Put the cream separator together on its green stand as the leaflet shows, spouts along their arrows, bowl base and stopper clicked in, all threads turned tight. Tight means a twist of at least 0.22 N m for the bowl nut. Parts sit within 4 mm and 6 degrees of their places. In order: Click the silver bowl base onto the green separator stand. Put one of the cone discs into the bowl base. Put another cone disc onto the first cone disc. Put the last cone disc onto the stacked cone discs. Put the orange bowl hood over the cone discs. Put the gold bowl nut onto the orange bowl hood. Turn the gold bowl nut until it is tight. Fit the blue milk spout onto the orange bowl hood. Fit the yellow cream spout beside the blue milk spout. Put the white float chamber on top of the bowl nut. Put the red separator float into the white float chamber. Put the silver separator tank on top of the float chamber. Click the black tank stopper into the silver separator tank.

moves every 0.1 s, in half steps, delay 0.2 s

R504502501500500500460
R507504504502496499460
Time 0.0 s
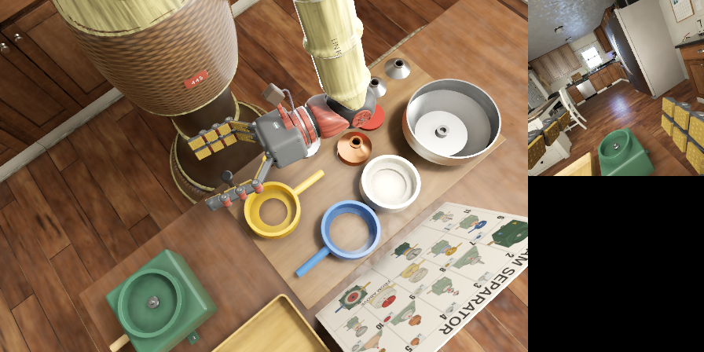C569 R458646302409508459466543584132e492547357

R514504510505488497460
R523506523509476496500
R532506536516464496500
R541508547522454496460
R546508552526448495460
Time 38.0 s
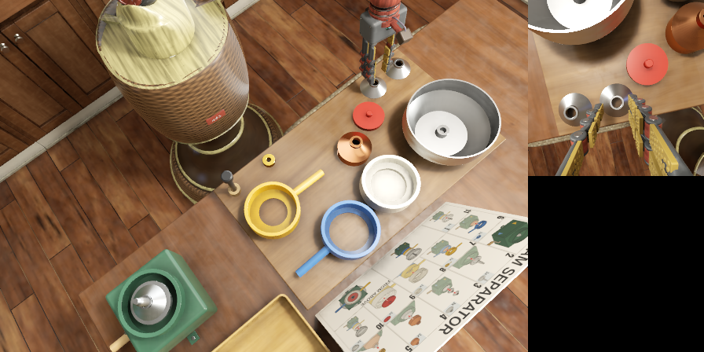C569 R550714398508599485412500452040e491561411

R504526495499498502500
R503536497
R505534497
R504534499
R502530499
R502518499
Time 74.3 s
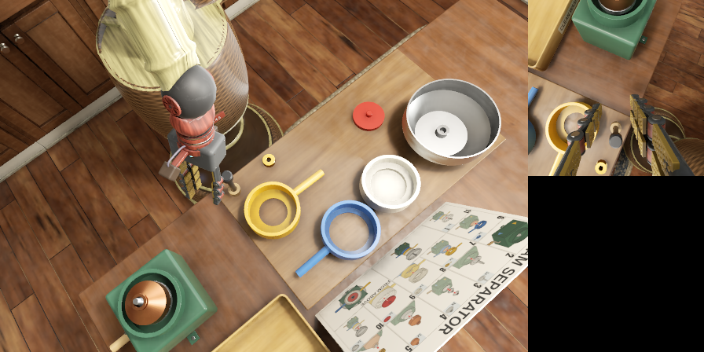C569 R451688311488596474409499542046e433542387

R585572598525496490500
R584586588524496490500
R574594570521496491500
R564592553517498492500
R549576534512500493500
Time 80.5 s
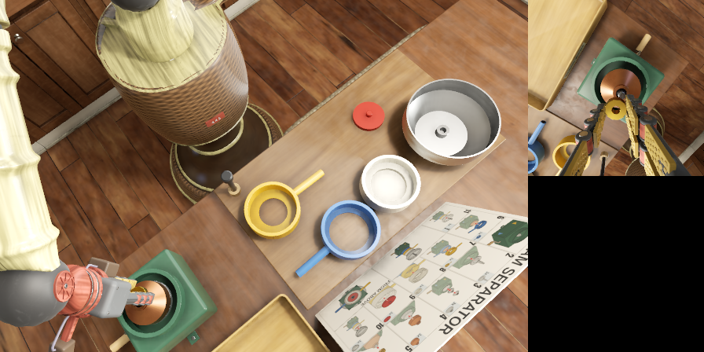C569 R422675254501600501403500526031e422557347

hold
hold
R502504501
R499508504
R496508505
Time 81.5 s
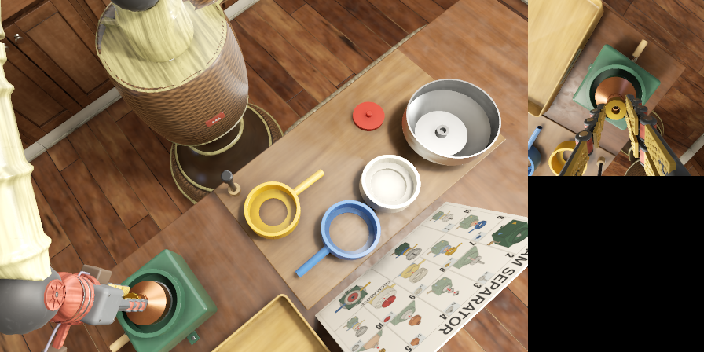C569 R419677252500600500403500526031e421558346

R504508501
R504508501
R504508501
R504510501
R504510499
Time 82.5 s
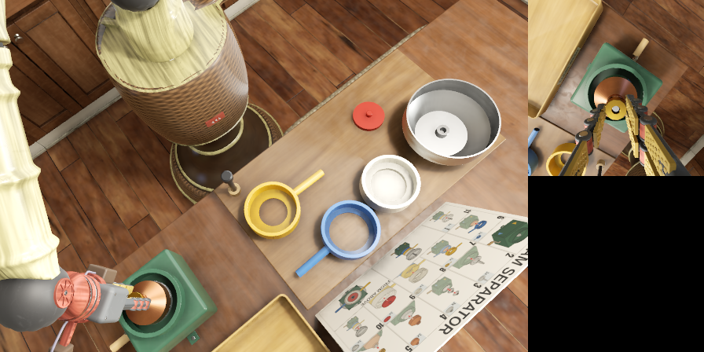C569 R419680252500600500403500526031e421559345

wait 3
R504502501502544501500
R504502501502588501500
R504502501501612502500
R504502501501614502500
R502502501501616502500
R501502502501616502500
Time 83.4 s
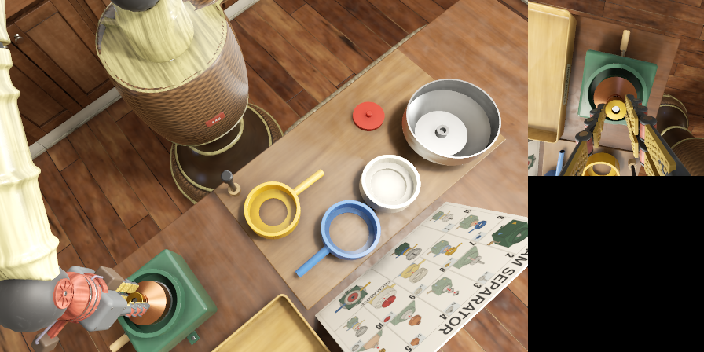C569 R419680252500600500426500567031e421559345

R501502502501614502500
R501502502501608502500
R501502504501572502500
hold
hold
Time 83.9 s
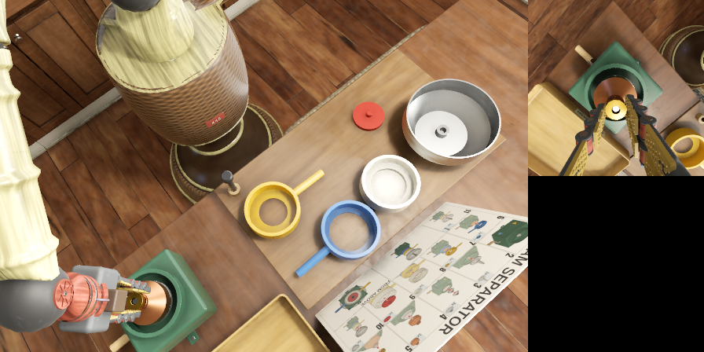C569 R419680252501600499515501599031e421559346

hold
R501502504503542503500
R501502502503584503500
R499502502503606503500
R499502502503608503500
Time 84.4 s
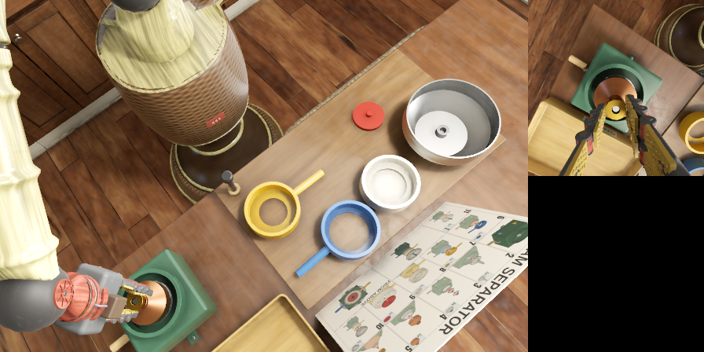C569 R419680252501600499536501593031e421559346

R499502502503608503500
R499502502503608503500
R499502504501608502500
R499502504501608502500
R499502504501608502500
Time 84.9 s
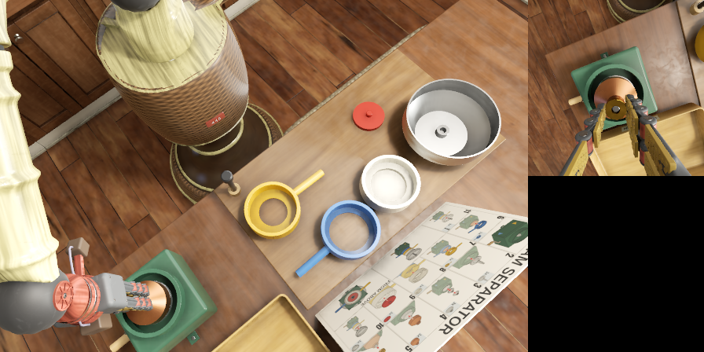C569 R419680252500600500596500526031e421560345

R499502504501608502500
R501502504503610503500
R501502504503610503500
R501502504501608502500
R501502504501608502500
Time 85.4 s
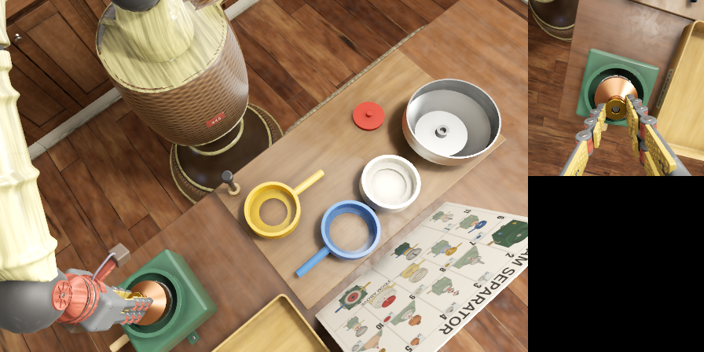C569 R418680252500600499578499437031e420560345

R503502505503608503500
R503502505503608503500
R503502505503608503500
R505502504504608501500
R505502504504608501500
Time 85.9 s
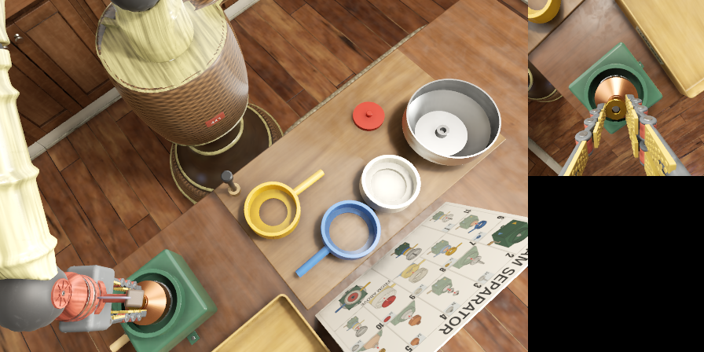C569 R418680252500600499495499400031e420560346

R505502504504608501500
R505502504504608501500
R508502502504602501500
R506502502502566501500
R506502502502528501500
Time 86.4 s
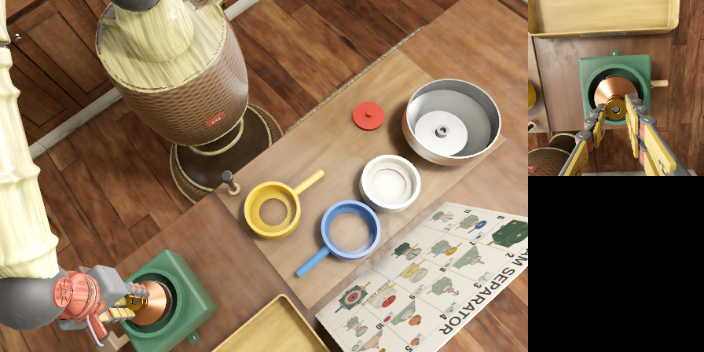C569 R418680252500600499417500445031e421560346

hold
hold
R502502501500500500500
hold
hold
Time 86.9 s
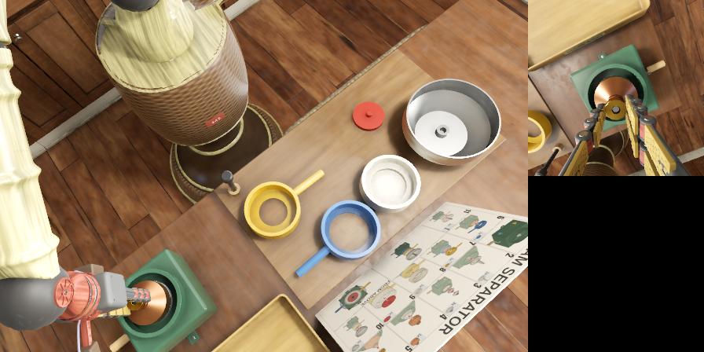C569 R419680252500600499404500472031e421560346

hold
hold
hold
hold
hold
R502502501500500500511
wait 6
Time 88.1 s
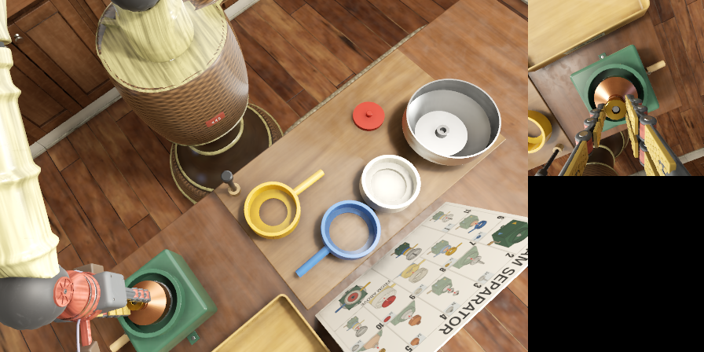C569 R419680253500600499404500472031e421560346

hold
hold
R504504499502472501500
R504502499502426501500
R504502499502394501500
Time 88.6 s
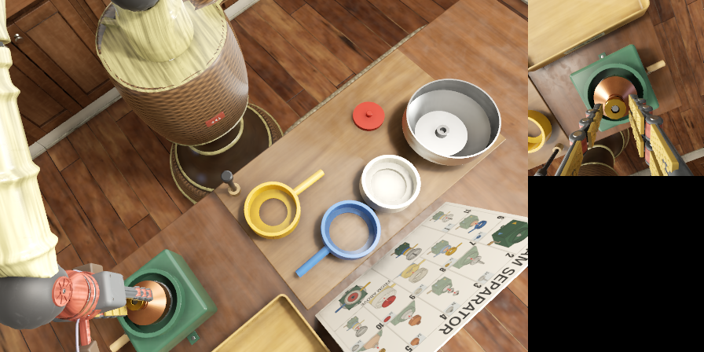C569 R418680253500600499404500471042e420560346

R504502499500384500500
R502504499501382498500
R502504499501382498500
R501502496501382498500
R503502497500382500500
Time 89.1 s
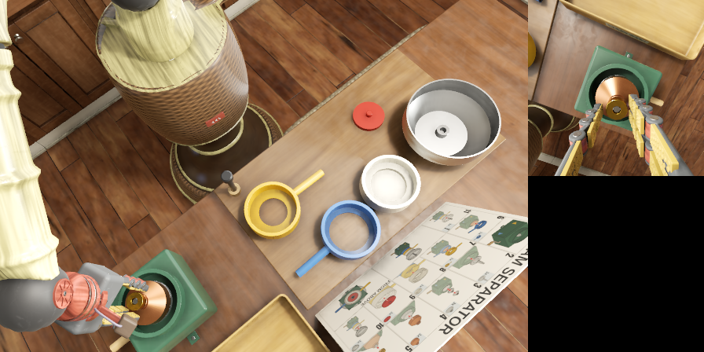C569 R418680252500600500466500406042e421560345

R503502497500382500500
R504504499500384500500
R505502497500384500500
R505502497501382498500
R507502498501382498500
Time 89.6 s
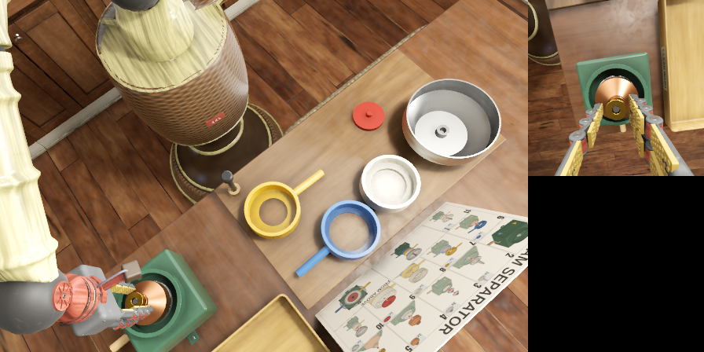C569 R418681252500600500563500422042e421561345

R504504499500382500500
R506502500500382500500
R506502500500382500500
R506502500500384500500
R506504500500384500500
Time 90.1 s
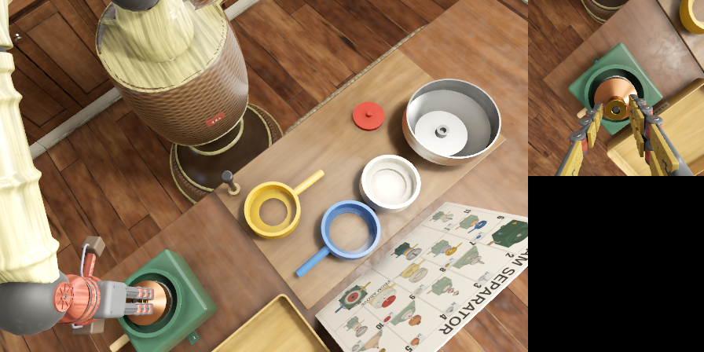C569 R419680252500600500599500514042e421561345

R506502500501382498500
R506502502501382498500
R504502501500382500500
R503504503500384500500
R505504504500384500500
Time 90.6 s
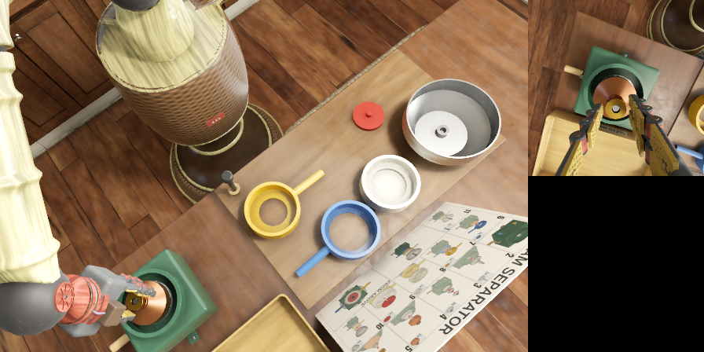C569 R419680252500600500539500592042e421561345

R503504503501382498500
R504502501501382498500
R502502501500382500500
R502502501500382500500
R501502502500384500500
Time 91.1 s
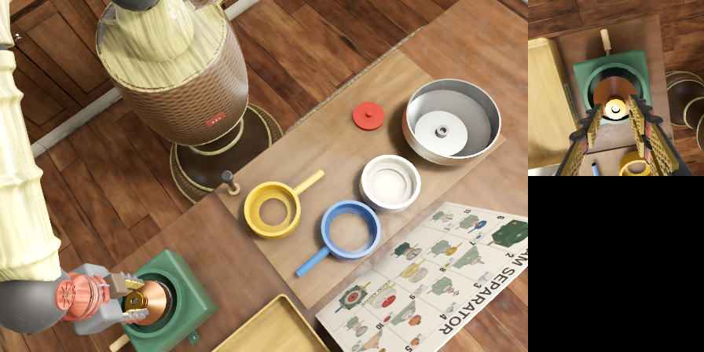C569 R419680252500600500442500581042e421561345

R502502501501412498500
R504502501500456500500
R504502499500488500500
hold
hold
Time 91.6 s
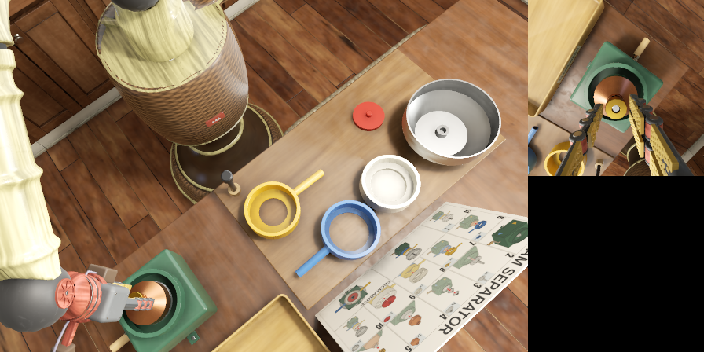C569 R419680253500600500403500523042e421561346

R502502499500500500478
hold
hold
hold
hold
hold
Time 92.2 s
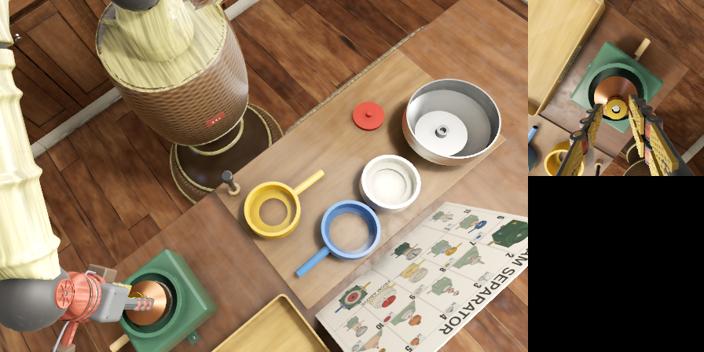C569 R419680253500600500403500523040e421561346

hold
hold
hold
hold
R504502499500512500500
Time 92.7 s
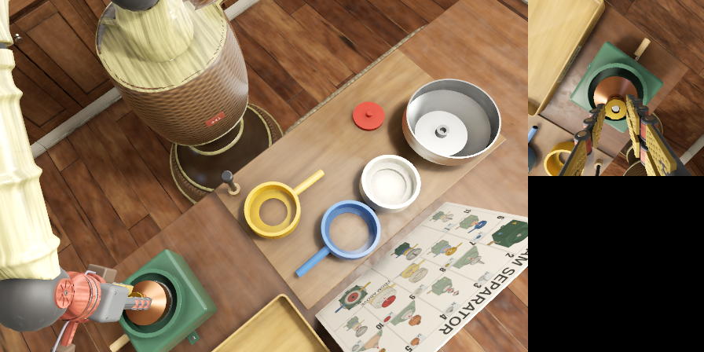C569 R419680253500600500403500523033e421561346

R506502500499550502500
R506504500499592502500
R507504498501614502500
R505504497501618502500
R505502497501616502500
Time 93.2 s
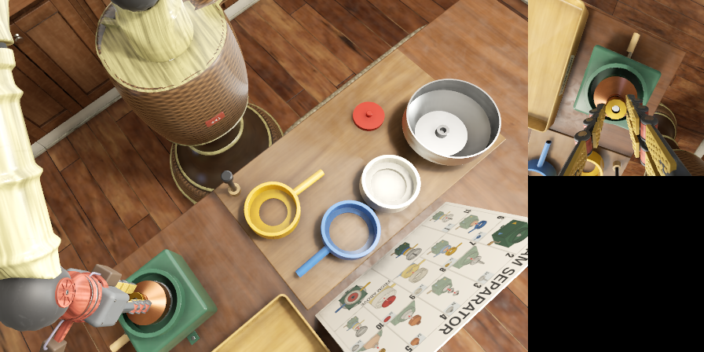C569 R419680253500600500415500553033e421560346

R505502497501616502500
R505502497501618502500
R502502499501618502500
R502502499501618502500
R502502499502618501500
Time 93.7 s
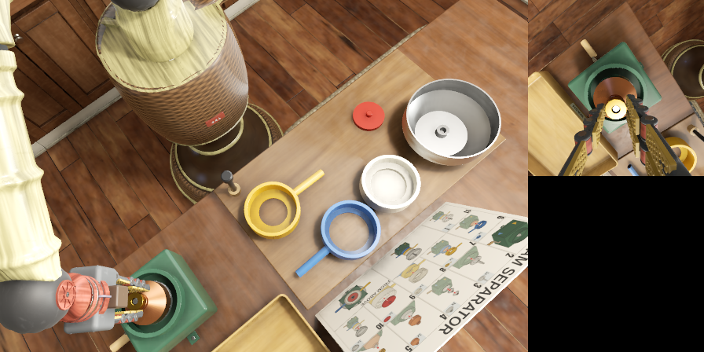C569 R419680252500600500501500600033e421561345

R502502499502618501500
R502502501499618502500
R502502501501618502500
R502502501501618502500
R501502502499618502500
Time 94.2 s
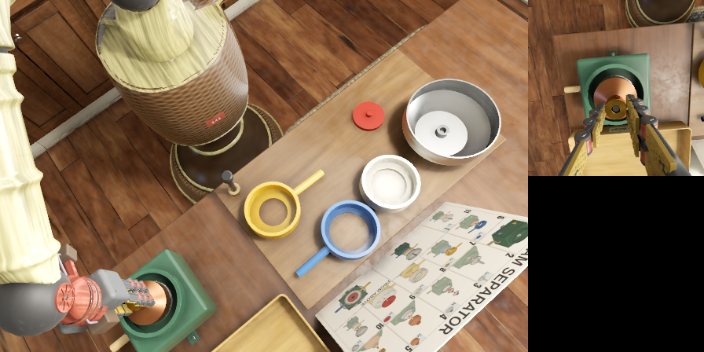C569 R419681251500600500586500551033e421561345

R501502502499618502500
R501502502499618502500
R503502503501616502500
R503502503501616502500
R503502503501618502500
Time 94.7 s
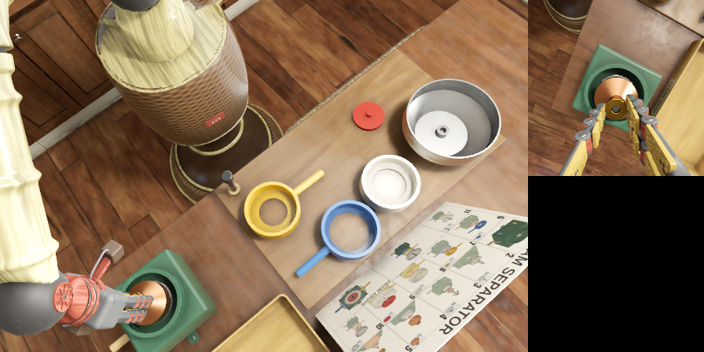C569 R418681251500600500588500452033e421561345

R503502503502618501500
R505502504502618501500
R505502504501618502500
R505502504501618502500
R505502504501618502500
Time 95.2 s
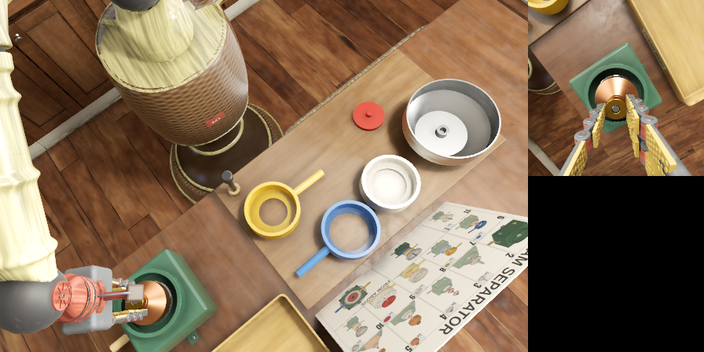C569 R418681252500600500505500400033e420561346

R507502504502618501500
R508502502500618500500
R508502502500606500500
R506502502502568501500
hold
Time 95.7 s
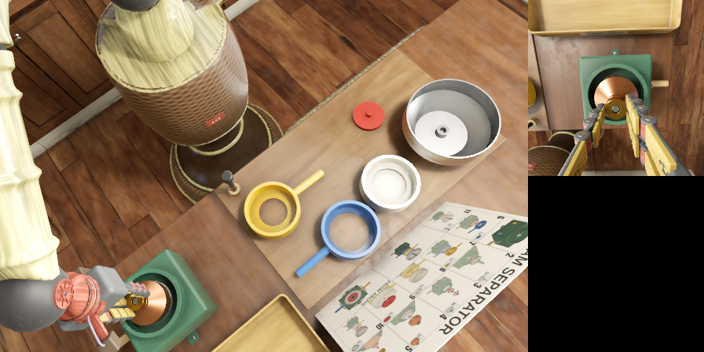C569 R418681253500600500417500444033e421561346

hold
R506502502500500500510
hold
Re483506479
hold
